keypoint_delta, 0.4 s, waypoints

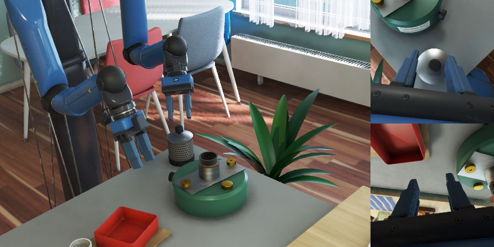R -160 727 1254, 30 90 -31, 49 14 86, 46. L -68 751 1560, 1 79 -61, -99 11 12, 46. Base. Camera 912, -3 45 89, 100 7 0

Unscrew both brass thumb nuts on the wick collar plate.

R606535497460530554440516564 L525477454532538563482497490 B501500500
